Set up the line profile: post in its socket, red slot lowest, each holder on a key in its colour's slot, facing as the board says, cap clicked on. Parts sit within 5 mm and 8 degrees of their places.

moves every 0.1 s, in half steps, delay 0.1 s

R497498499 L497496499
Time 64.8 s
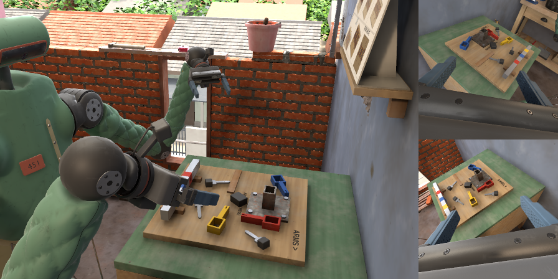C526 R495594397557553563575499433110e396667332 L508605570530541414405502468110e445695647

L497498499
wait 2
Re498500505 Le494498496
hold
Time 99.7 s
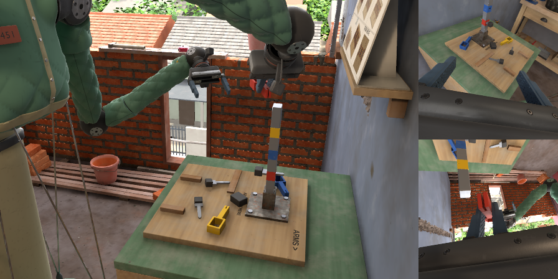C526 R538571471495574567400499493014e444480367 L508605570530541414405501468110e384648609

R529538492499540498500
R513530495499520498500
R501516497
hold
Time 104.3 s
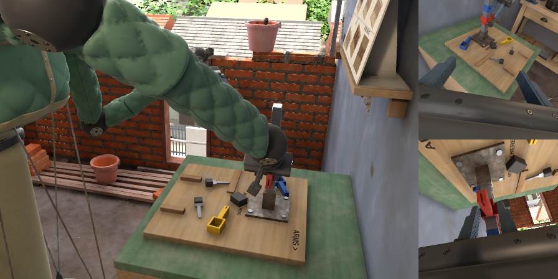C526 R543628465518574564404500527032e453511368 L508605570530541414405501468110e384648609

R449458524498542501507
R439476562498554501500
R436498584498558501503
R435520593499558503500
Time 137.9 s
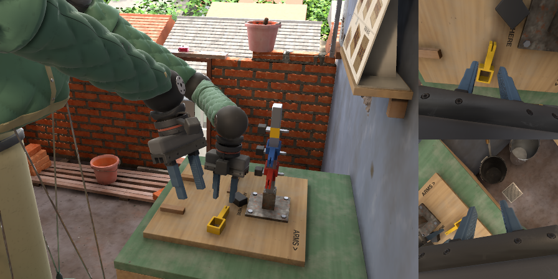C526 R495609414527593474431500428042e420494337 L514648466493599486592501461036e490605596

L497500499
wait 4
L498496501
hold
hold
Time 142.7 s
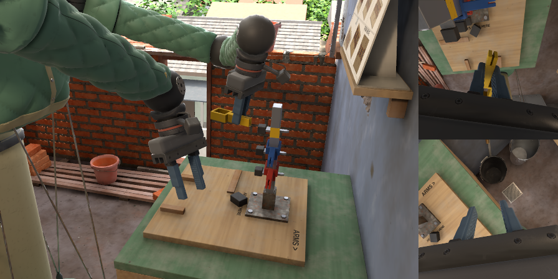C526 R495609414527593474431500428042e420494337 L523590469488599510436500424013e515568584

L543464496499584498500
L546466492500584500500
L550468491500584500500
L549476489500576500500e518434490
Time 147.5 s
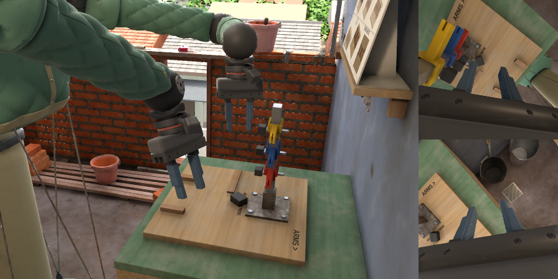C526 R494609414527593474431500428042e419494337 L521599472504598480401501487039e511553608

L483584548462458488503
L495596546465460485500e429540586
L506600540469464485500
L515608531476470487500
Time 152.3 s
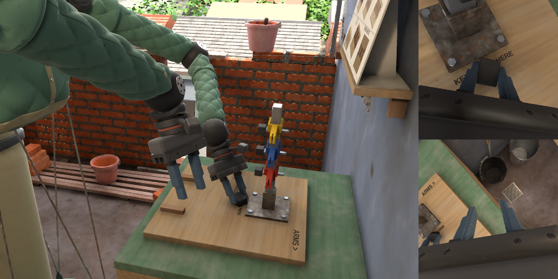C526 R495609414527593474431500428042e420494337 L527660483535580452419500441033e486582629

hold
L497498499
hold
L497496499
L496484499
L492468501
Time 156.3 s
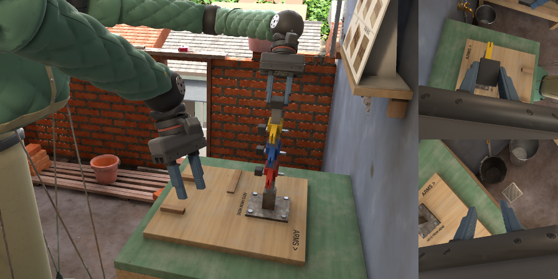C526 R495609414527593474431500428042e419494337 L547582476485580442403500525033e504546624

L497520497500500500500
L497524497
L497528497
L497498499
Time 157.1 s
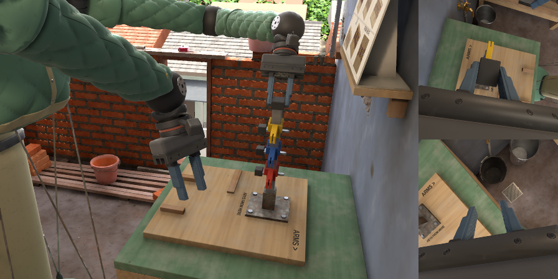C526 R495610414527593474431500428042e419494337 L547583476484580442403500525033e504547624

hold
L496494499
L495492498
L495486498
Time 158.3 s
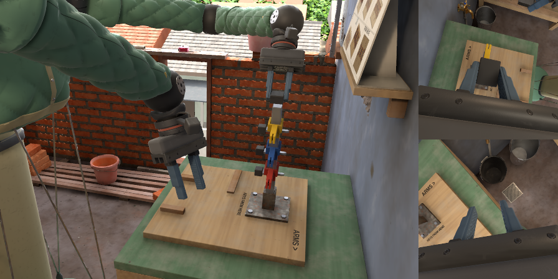C526 R495609414527593474431500428042e419494337 L546579476484580442403500525033e504546624

L497508499
L498508501
L497508499
L497508499
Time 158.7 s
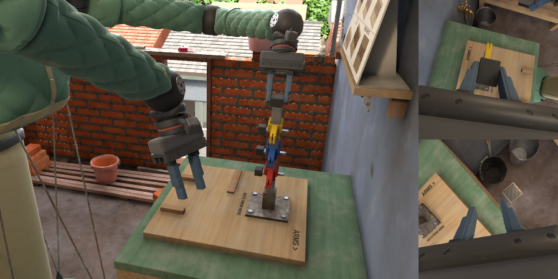C526 R495609414527593474431500428042e419494337 L547581476485579441403500526033e503547624

L497508499
L497506499
L496510499
L496514499
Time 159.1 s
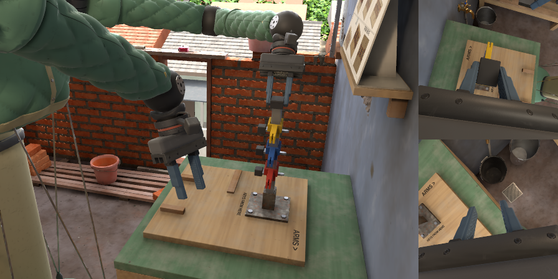C526 R495609414527593474431500428042e419494337 L547582476485579441403501526033e503547624

L497520497
L497524497
L497528497
L499498498500500500500
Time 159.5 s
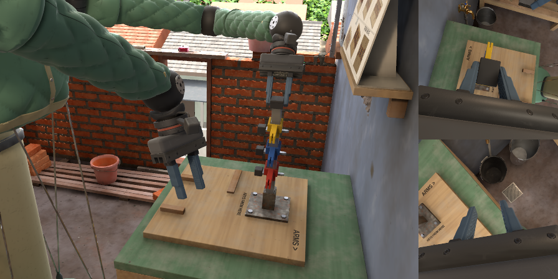C526 R494609414527593474431500428042e420494337 L547582476485579440403501526033e503548624

L497498497503500501500
hold
hold
hold
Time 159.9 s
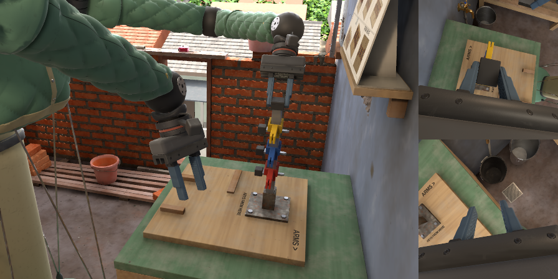C526 R495609414527593474431500428042e419494337 L547583476485579441403500526033e504548624

hold
hold
L497496499
L497492499
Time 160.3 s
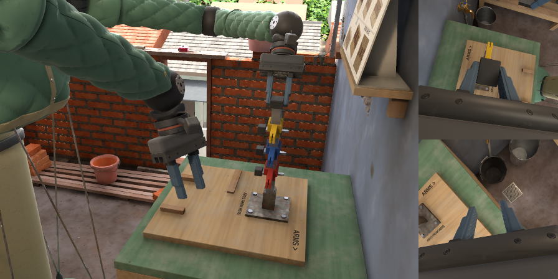C526 R495609414527593474431500428042e419494337 L547582476485579441403501526033e503548624

L496486499
L496482499503500501500
L496484501
L496486499
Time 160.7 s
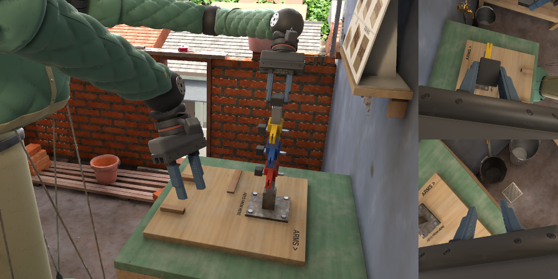C526 R495609414527593474431500428042e419494337 L547580476484580442403500526033e504547624

hold
hold
hold
L497500499
L497502499497500499500
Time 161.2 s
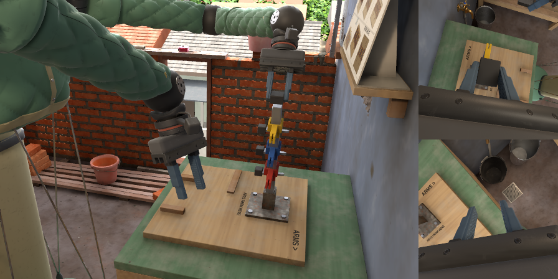C526 R495609414527593474431500428042e419494337 L546579476484580442403500526033e504546624

L497506499
L497508499
L497508499
L497508499
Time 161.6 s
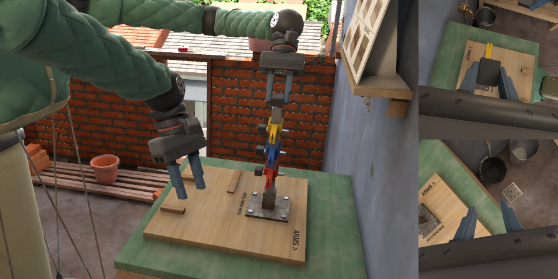C526 R495609414527593474431500428042e419494337 L547581476484579441403500526033e503547624

L496508499
L496508499
L496510499
L497510499
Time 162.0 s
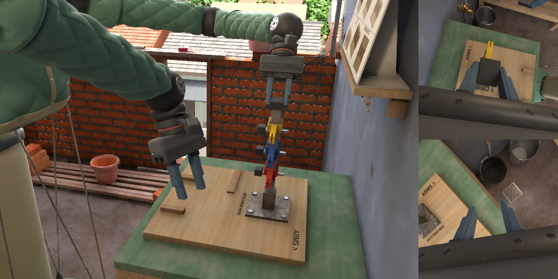C526 R495609414527593474431500428042e419494337 L547583476484579441403500526033e503548624

L497508497
L497506497
L496510499
L497514499
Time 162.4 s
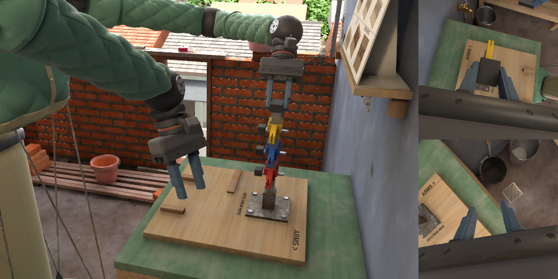C526 R495609414527593474431500428042e419494337 L547585476485579440403501526033e503549624

L497516499
hold
hold
L497516497
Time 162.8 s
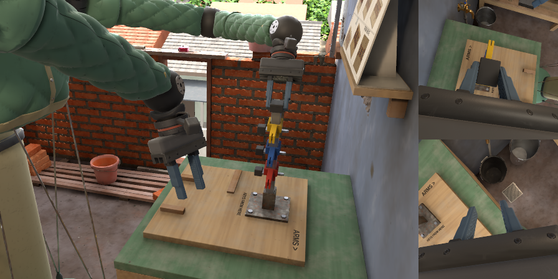C526 R495609414527593474431500428042e420494337 L547585476485579440403501526033e503549624

L495520498
L495524498
L495528498
L495530498
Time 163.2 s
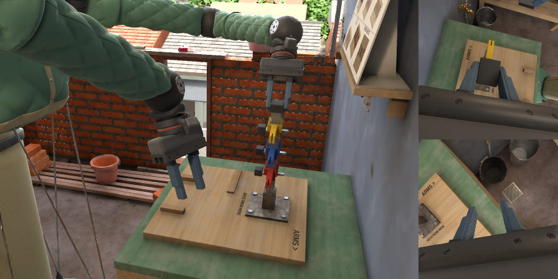C526 R494609414527593474431500428042e420494337 L547585476485578440403501526033e503549624

L495530498
hold
L494526496
hold
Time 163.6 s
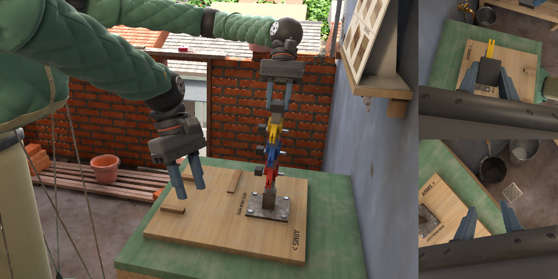C526 R495609414527593474431500428042e420494337 L547586476485578440403501526034e503550624

hold
L495512498
L495502498503500501519
L495498498
L493498498
hold
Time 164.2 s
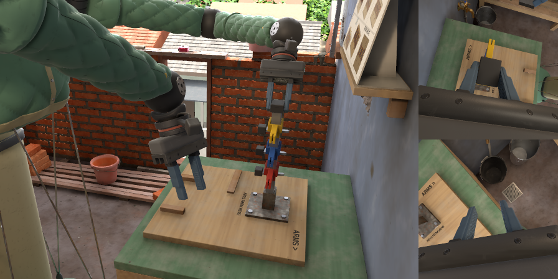C526 R495609414527593474431500428042e419494337 L547586476485579440403500526034e503550624

hold
hold
hold
L499490504
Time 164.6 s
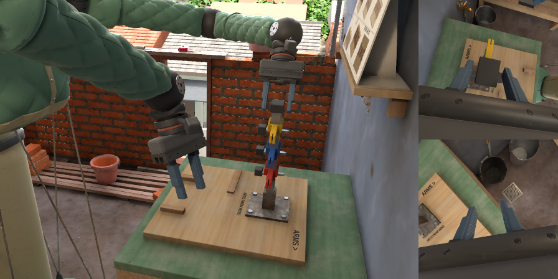C526 R495609414527593474431500428042e419494337 L547586476484579441403500526052e503550624

L500480513500500500512
L502464529
L497452546500500500525e490480520
L476444559e478474540
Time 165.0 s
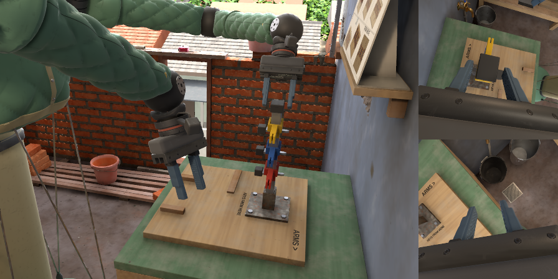C526 R495609414527593474431500428042e419494337 L547583479484579441403500526062e502548626

L450444564500500500503e468474549
L441450557e468478547
L444458547
L460472531
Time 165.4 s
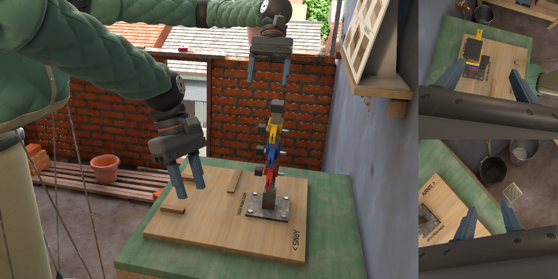C526 R495609414527593474431500428042e419494337 L540572492485579441403500525080e494541638

L474484517
L487492507
hold
L496496499
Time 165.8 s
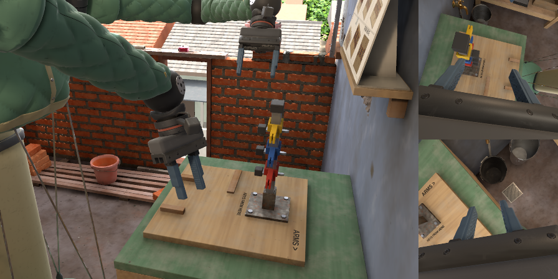C526 R495609414527593474431500428042e419494337 L534569497485579441403500525080e490539643

hold
hold
hold
hold
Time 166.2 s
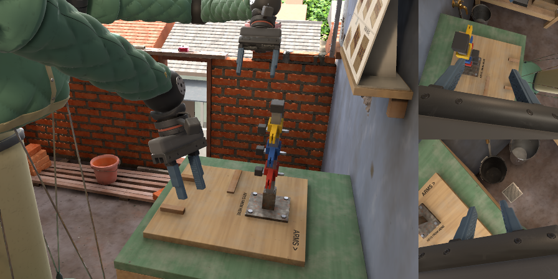C526 R495609414527593474431500428042e419494337 L534568497484579441403500525080e490539644

hold
hold
hold
hold
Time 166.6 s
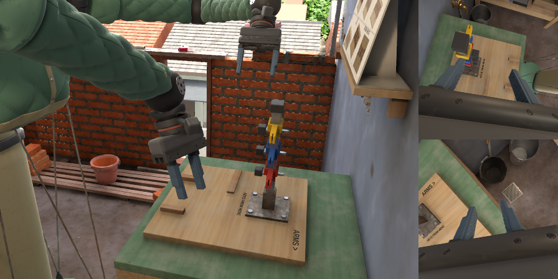C526 R495609414527593474431500428042e419494337 L534568497484579441403500525080e490539644

hold
hold
hold
hold
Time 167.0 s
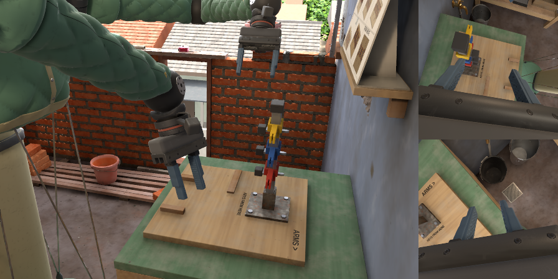C526 R495609414527593474431500428042e419494337 L534568497484579441403500525080e490539644

done
